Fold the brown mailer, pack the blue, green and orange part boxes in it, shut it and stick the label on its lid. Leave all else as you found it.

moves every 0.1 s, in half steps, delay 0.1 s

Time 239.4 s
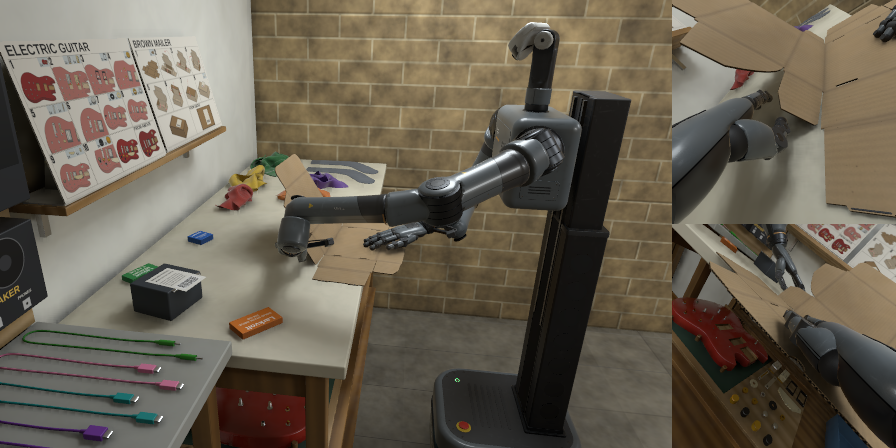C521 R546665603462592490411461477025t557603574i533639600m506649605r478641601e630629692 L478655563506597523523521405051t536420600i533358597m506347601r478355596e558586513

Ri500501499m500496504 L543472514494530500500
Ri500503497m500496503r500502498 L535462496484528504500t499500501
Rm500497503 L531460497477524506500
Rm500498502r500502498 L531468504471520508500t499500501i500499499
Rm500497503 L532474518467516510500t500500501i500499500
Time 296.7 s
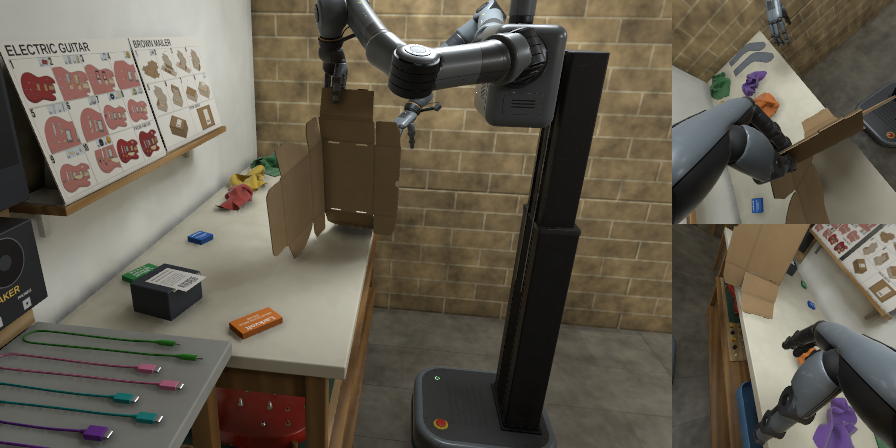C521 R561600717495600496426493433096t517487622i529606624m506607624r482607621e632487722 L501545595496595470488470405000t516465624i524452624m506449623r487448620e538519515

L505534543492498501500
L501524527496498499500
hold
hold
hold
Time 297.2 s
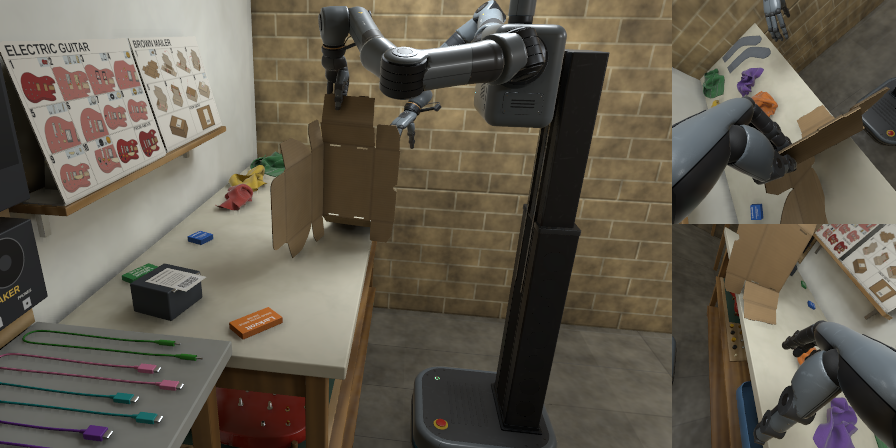C521 R561600717495600496426493433096t517487622i529606624m506607624r482607621e632487722 L502549603495594466488466407000t516465624i524452624m506449623r487448620e535519520

hold
hold
Lt506472489m500501500r500501500
hold
hold
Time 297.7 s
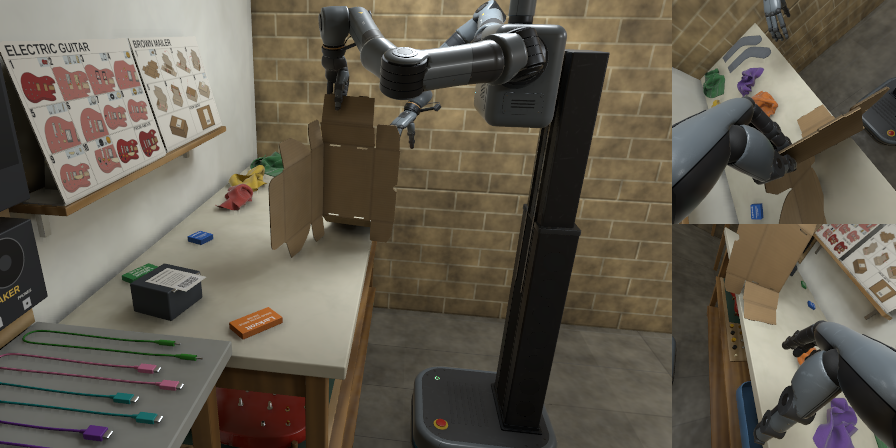C521 R561600717495600496426493433096t517487622i529606624m506607624r482607621e632487722 L502549603495594466488466407000t517465624i524452624m506449623r487448620e535519520

hold
hold
hold
hold
Lt506471488
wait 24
Lt506471487i498519490
hold
hold
hold
hold
hold
hold
hold
hold
hold
hold
hold
hold
hold
hold
hold
hold
hold
hold
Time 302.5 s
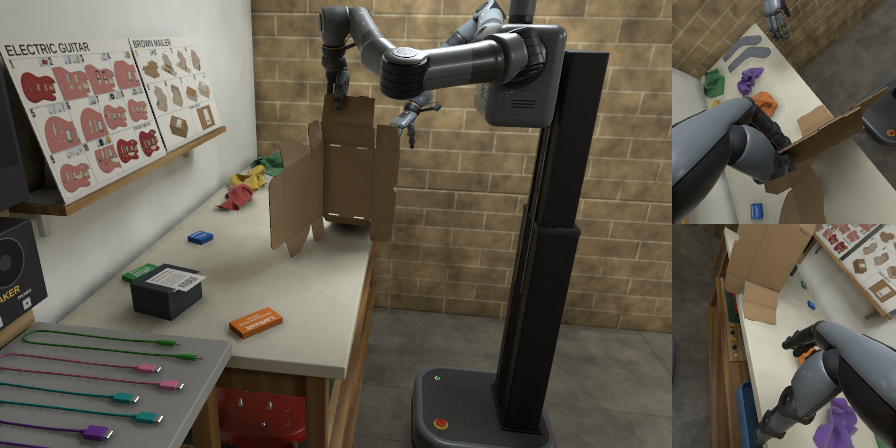C521 R561600717495600496426493433096t517487622i529606624m506607624r482607621e632487722 L502549603495594466488466407000t517464624i524451624m506448623r487448620e535519520

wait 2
R474518488501498497500t500510502i499493501m500496500r500497500 L499494496504500499500
R450534473505496496500t500516502i499487501m500490500r501491500 L499482496509500497500
R442540468507496495500t500517501i499486500m500487500r501488500 L495476498511500496500
R442540468505496496500t500513500i499488500m500487500r501488500 L495474498512500498500
R444540469505496496500t500511500i499488500m500487500r501488500 L499472496510500499500
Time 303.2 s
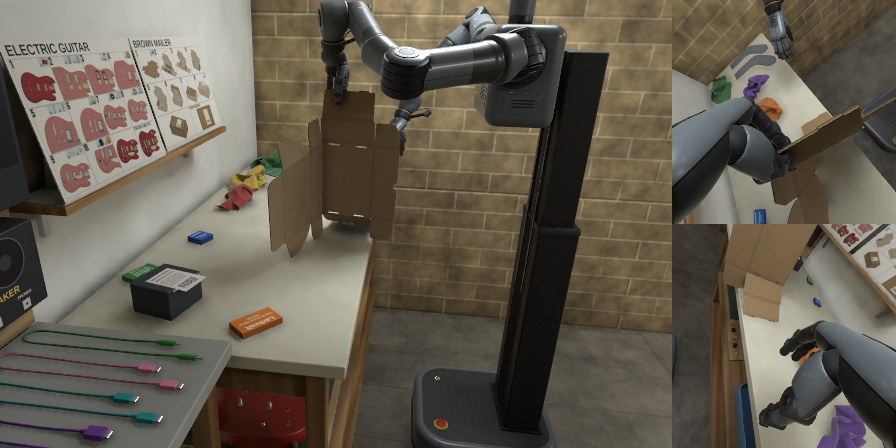C521 R549609711499600498428498430071t517505624i528590624m506594624r483595621e621494726 L501544603496596474488474404000t517464624i524451624m506448624r487447621e536519518

R444538469507496495500t500513500i499487500m500488500r501488500 L504470499510500499500
R445538471507496495500t500515500i499488500m500488500r501488500 L503470501512500498500
R447538470505496496500i499488500m500488500r501488500 L501470502512500498500
R447540470506496498500t500502500i500495500m500488500r501488500 L499472503512500498500e502492493
R445540466504494499500t500501500i500496500m500495500r500495500 L499472504512500498500
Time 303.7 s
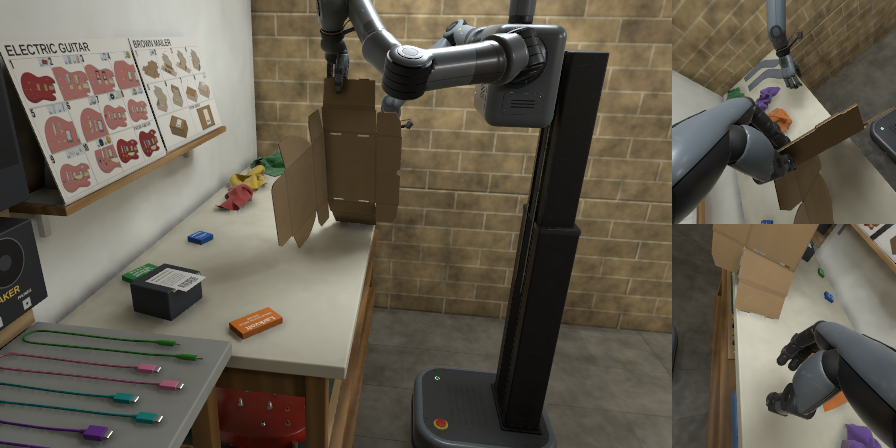C521 R534620703504600503431505427036t517521624i526572625m506575624r485576621e605505727 L502536604498599485487485402000t517464624i524451624m506448624r487447621e537518516

R450540463500488500500t500502500i500498500m500495500r500495500 L502472506512500498500
R456538461495484504500r500497500 L503472508512500498500
R467538455490480508500t500507499i500496500 L503474508512500498500
R474538450484474510500t500501500i500499500 L503474509513500500500
R479536452483472511500i500501500e482568485 L502474512513500500500
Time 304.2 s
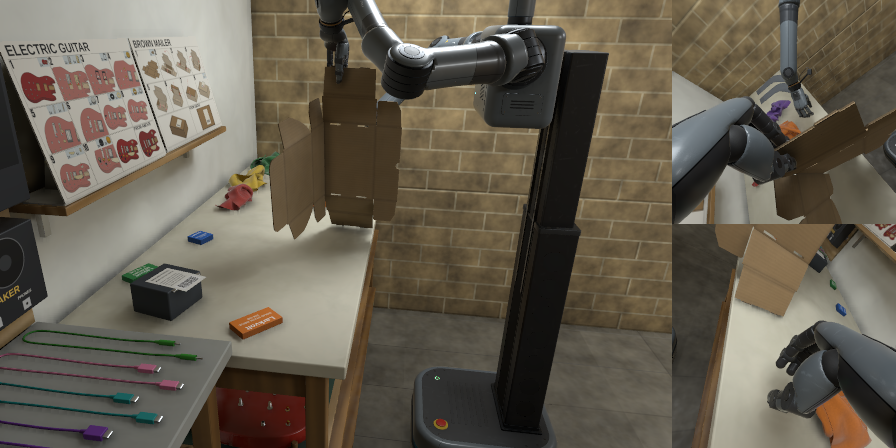C521 R522631691500600497445497416028t517525623i526569625m506570624r485571621e593520724 L502529607499600496487496401000t517463623i524451624m506448624r487447621e537518516

R481534452481472511500i500502500e482566481 L502474512512500498500
R481532452481470511500e480568475 L501474510512500498500
R482530455481472511500e479564471 L501476510512500498500
R490518472488484508500 L502486506
R497506491
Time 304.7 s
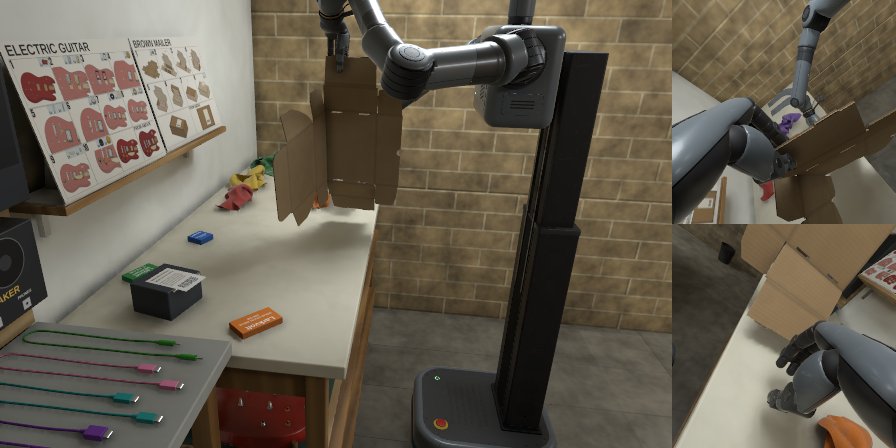C521 R517639679493598480468479408031t517523624i526571625m506570624r485571621e588536718 L502523610501600506487506401000t517463623i524451624m506448624r487447621e537518517

R500500500500500500500
Lt506472488m500503498r500503499
hold
hold
R494504479500498500500 L496500499
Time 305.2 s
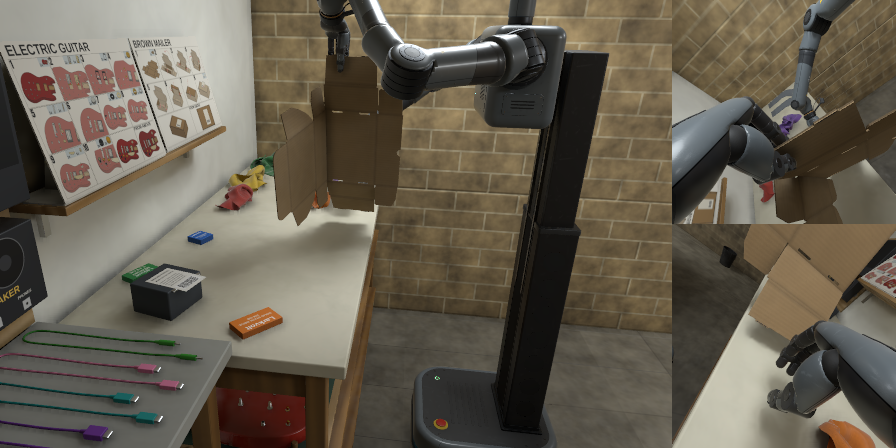C521 R517639679493598480468479408031t517523624i526571625m506570624r485571621e588537718 L503523610501600506487506401000t517463624i524451624m506448623r487447621e537518517

R491508457 L494498500
R490510448498496501500 L494498500
R490510448 L494500500
R490508448500498500500 L492500501
R490508448498498501500e477506483 L494498502
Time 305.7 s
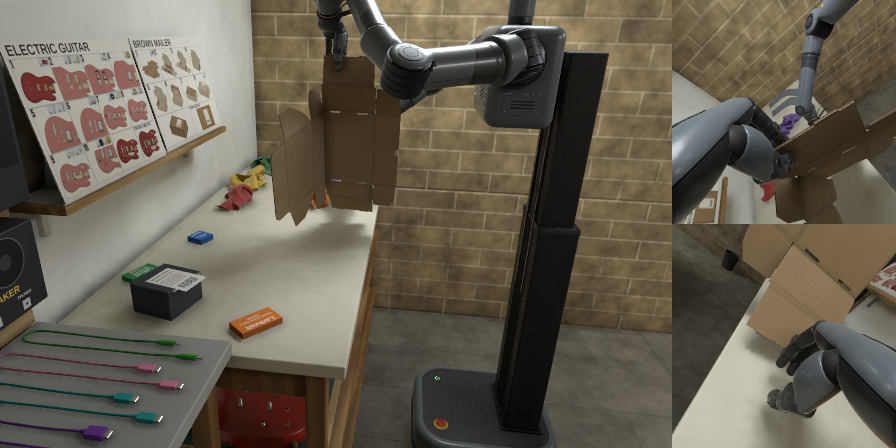C521 R514641665494598479470478407031t517523624i526571625m506570624r485571621e584540714 L501523610501600506487506401000t517463624i524451624m506448623r487447621e536518518

R492504448 L497498503
R494502447499498503500 L500500506498500501500
R495500444496500501500 L501500508496500501500
R494500447496500501500 L503498508494500502500
R494500447 L503498508494500502500
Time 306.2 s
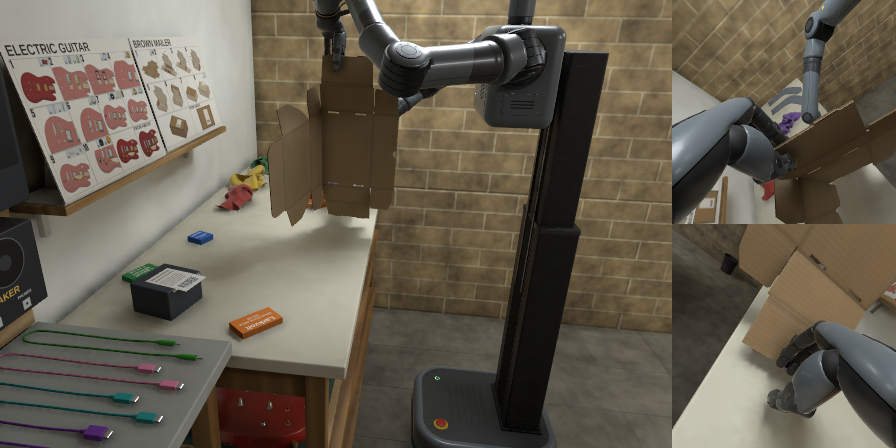C521 R512642650493597476471475407031t517523624i526571625m506570624r485571621e579542710 L500523612500600504487504401000t517463624i524451624m506448623r487447621e535517520

R493500445498500501500e481504483 L501500508496500501500
R493500445496500501500e481504481 L501500508496500499500
R496500446 L503500508496500499500
R494500447497500503500 L503498508496500501500
R495500444 L503498508496500501500
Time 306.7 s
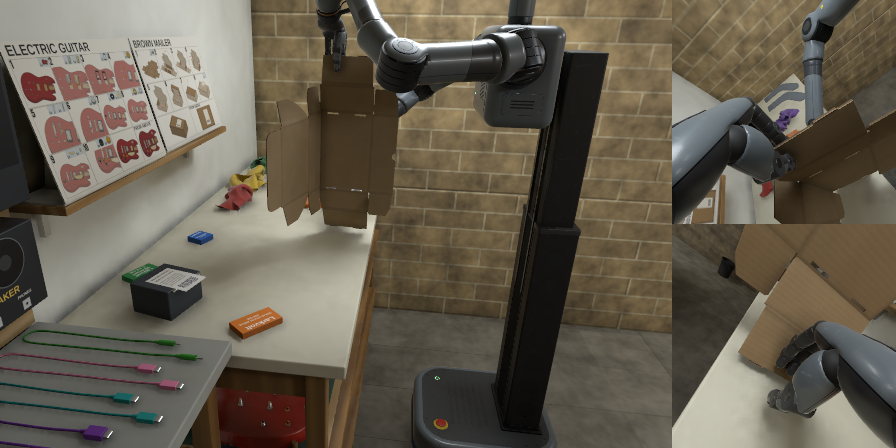C521 R510642635492596474472472408031t517523624i526571625m506570624r485571621e574544705 L500523614500600499487499401000t517463623i524451624m506448623r487447621e534515522

R496500446498500501500 L503498508496500501500
R494500447496500501500e479506476 L501500510496500501500
R491500446 L501502515492500501500
R493500445496500501500 L503506520490500501500t506473489m500503499r500504498
R495498444494500502500 L505506526488500502500
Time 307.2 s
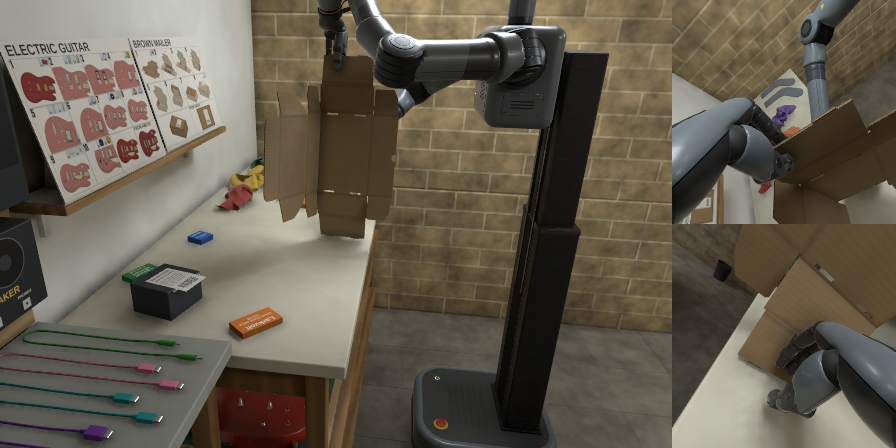C521 R508643620491595471472470409031t517523624i526571625m506570624r485571621e569547698 L501524617499600493487493401000t517463623i524450624m506448623r487447621e532513527

R496498446494500502500 L505506526488498502500
R494498447496500501500 L505506526488500502500
R493500445496500501500 L504508524488500502500
R492500443496500501500e483510466 L503516531486500503500
R493500445496500501500e485508465 L503526537484500504500
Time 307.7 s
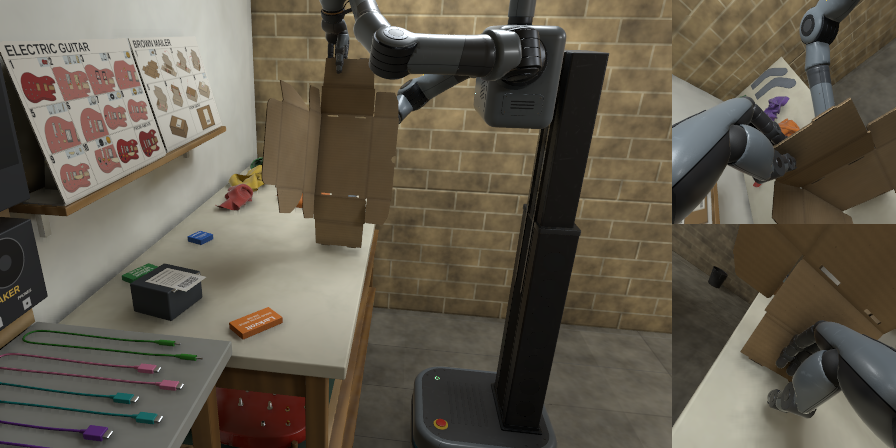C521 R506643604490594467472465410031t517523624i526571625m506570624r485571621e565551689 L502527624497598480488480403000t517463624i524450624m506448624r487447621e530509536

R494500447494500502500e490510465 L507528542484500504500
R496500448m500501501e492512467 L507530544484500504500
R498498458497500503500e495512474 L506536540486500503500
R497498467495500504500 L507542536490500501500
R496498472 L506546534492500501500
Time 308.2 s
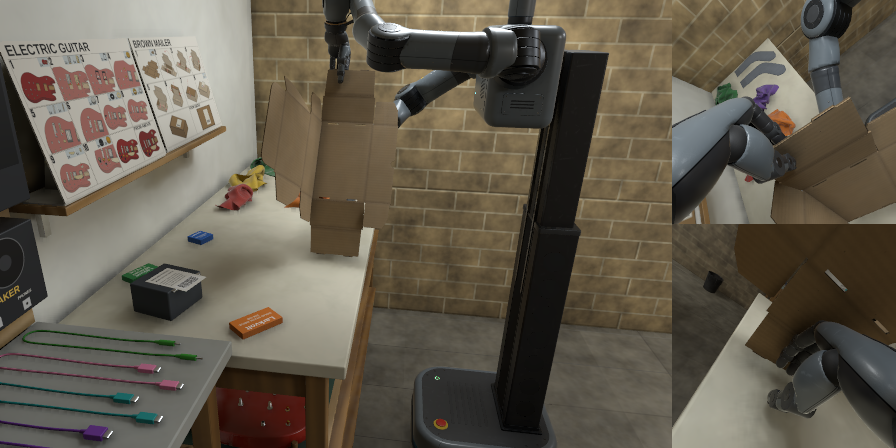C521 R505642592488592463473461412031t517523624i526571625m506571625r485571621e563554681 L503536635496594466488466407000t517463624i524450625m506448624r487447621e529508549

R497496474496502501500 L503546533492500503500
R496498484 L502546529494500502500
R501500496m500500499 L505546526496500501500
L504546524496500501500
L504544522
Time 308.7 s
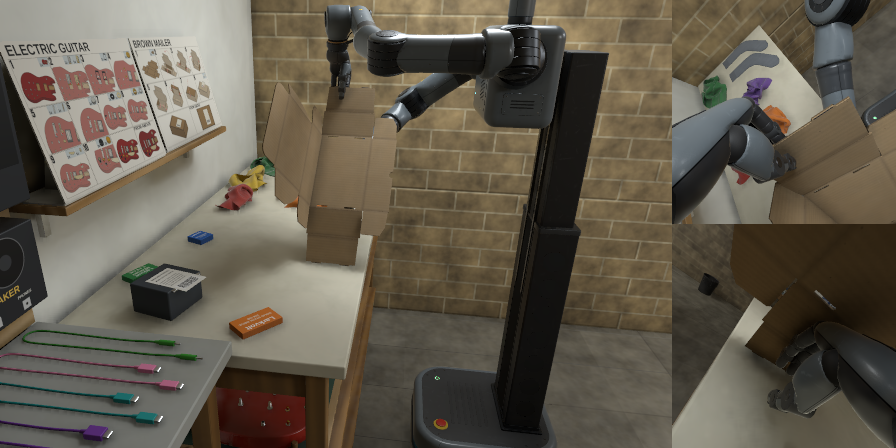C521 R504642588488591461473459413031t517523624i526571625m506570624r485571621e563555679 L504549642495592460488460409000t517463624i524450625m506448624r487447621e530512558

L502526512
L501510502500500500500
hold
hold
R507498538504500499500
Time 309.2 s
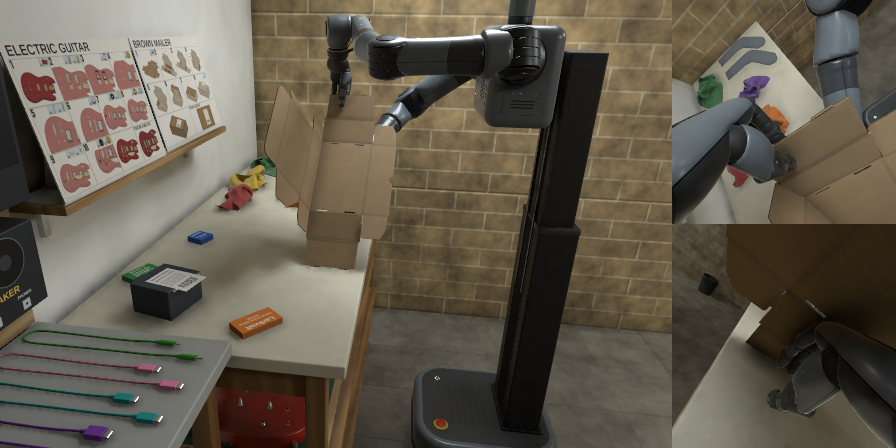C521 R504642588487591461473459413031t517523624i526571625m506571624r485571621e563555679 L504553644495591460488459409000t517463624i524450625m506448624r487447621e531513559

R513498578506500498500
R512496593506502498500e514474563
R513496591507502495500
R513496589507500495500
R514498586508500497500 L501498497
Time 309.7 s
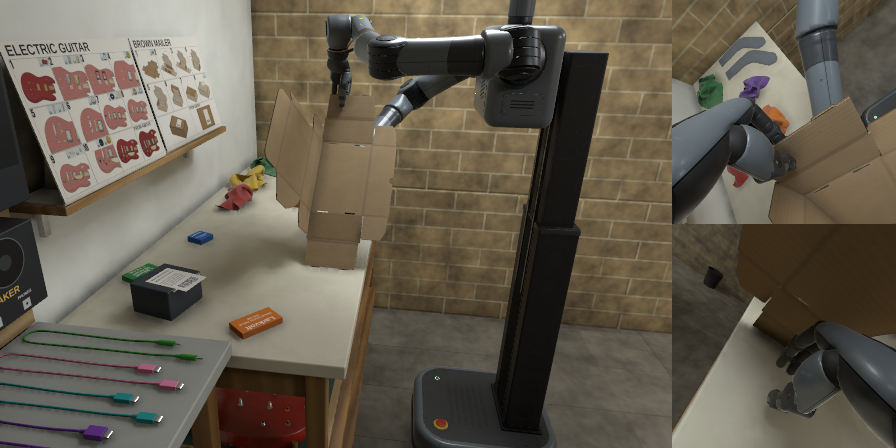C521 R508641612489594467471465411031t517523624i526571625m506571624r485571621e568548695 L504553644495591460488459409000t517463624i524450625m506448624r487447621e531513559

R514498586508502497500e524474549
R515498588508502497500e524474544 Le499492498
R515498588508500497500e528476541
R514498586508500497500e528478537
R514498586507502495500e527478535
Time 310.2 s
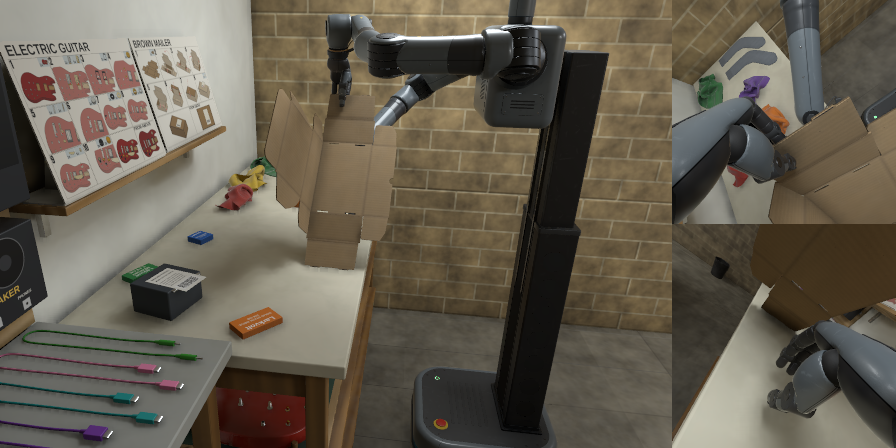C521 R512641636491596474469473409031t517523624i526571625m506571624r485571621e575542707 L504553644495591460488459409000t517463624i524450625m506448624r487447621e530512559

R514494586507504495500e529476534 L500502500
R524490585507508495500e532470537 L501512504
R532488582509512495500e533456539 L501524510498500501500
R535486581511514494500 L502530512
R535484581511514494500 L503530514
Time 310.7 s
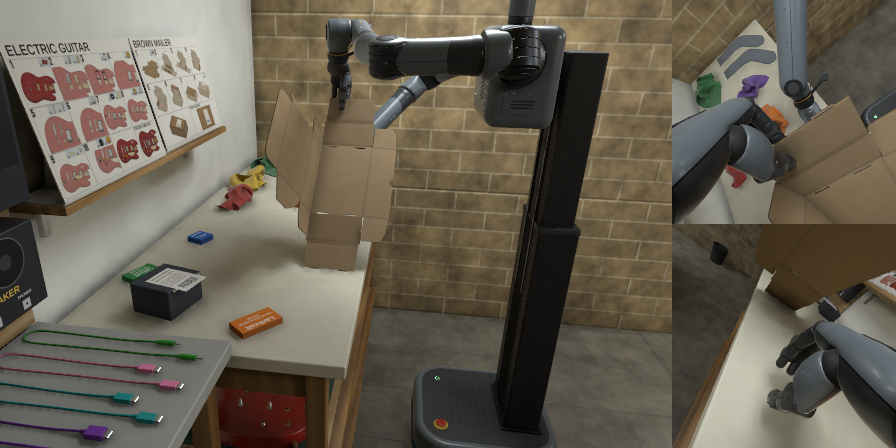C521 R519638660493598483460481410031t517523624i526571625m506571624r485571621e584532718 L505557646495591459488458410000t517463624i524450625m506448624r487447621e531514561

R535484581511514494500 L502530512
R535484581511514494500 L502530512500500500500
R535484579511514494500e531452521 L502530512
R535486581511516494500 L502530512498500501500
R533484581511516494500 L502530512
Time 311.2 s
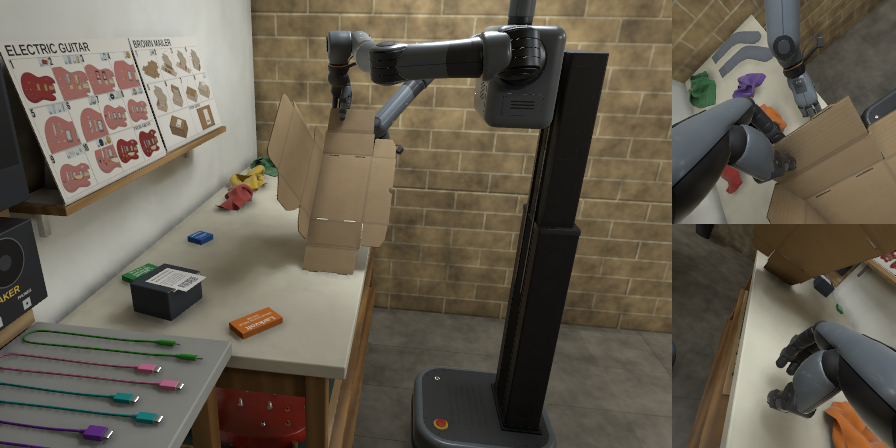C521 R529633683496600493447492416031t517523624i526571625m506571624r485571621e595520725 L505566649495590458488457410000t517463624i524450625m506448624r487447621e532518565

R537484580510514492500 L502530512
R540482577511514494500 L504530511
R543480574511514494500 L502530512
R547476572508514493500e536460506 L502530512
R550476569507514491500e533458503 L502530512498500501500t505474489m500504498
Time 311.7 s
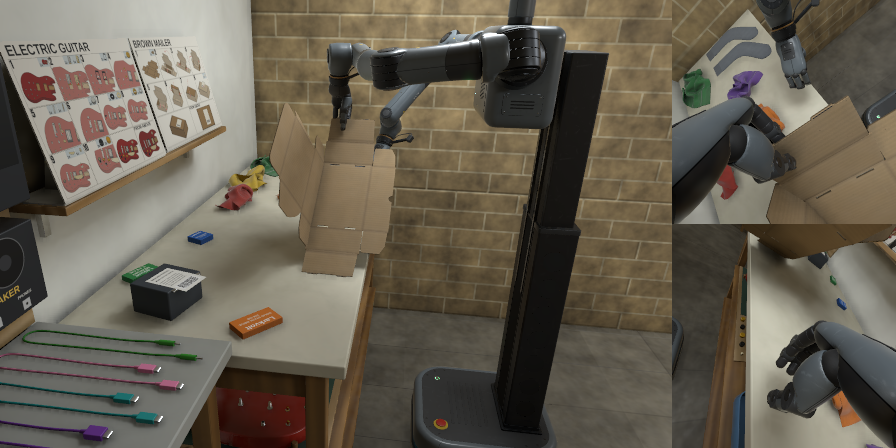C521 R541628705502600503435503424031t517523624i526571625m506571624r485571621e606509728 L506574653495590457488457410000t517463624i524450625m506448624r487447621e534521569

R550474569508512493500 L501530510
R546476564508512493500 L502530512
R529486539 L502542512
R508496512 L502554512503500501500
L500560513
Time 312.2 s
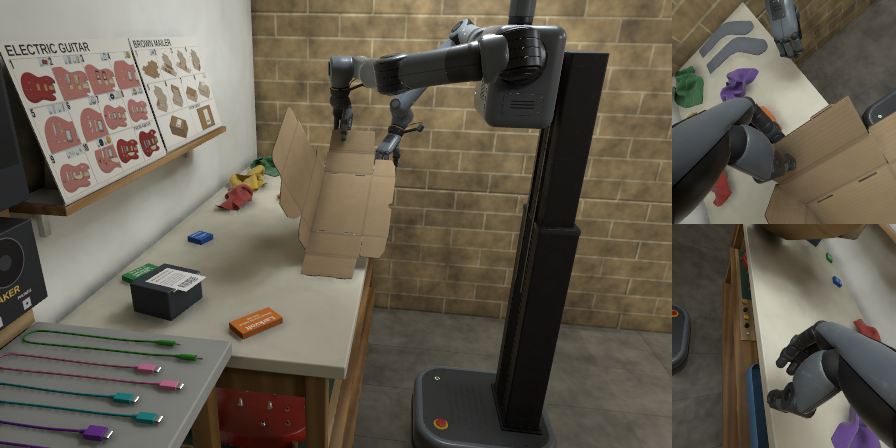C521 R551623718507600507430510430031t517523624i526571625m506571624r485571621e613502728 L506585656495590457489456411000t517463624i524450625m506448624r487447621e536526574

R497500499 L502560512
L502560512503500501500
L502558512504500501500
L504558511e515514518
L504558511504500501500e510502522
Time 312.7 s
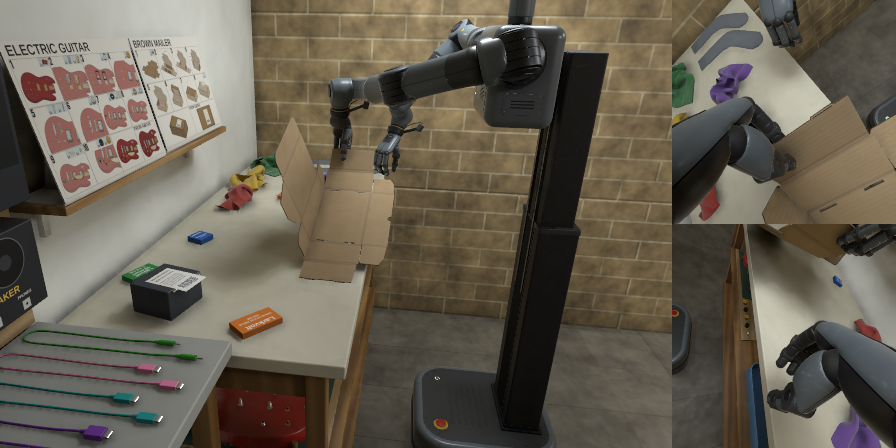C521 R550623718507599507430510430031t517523624i526571625m506571624r485571621e613502728 L507602660495591458489458410000t517463624i524450625m506448624r487447621e541532579

L501554510e511500519
L501550508506500500500e511506517
L502546506508500499500e508506512
L501544504508500499500e510508509
L501538502508500499500e508514506
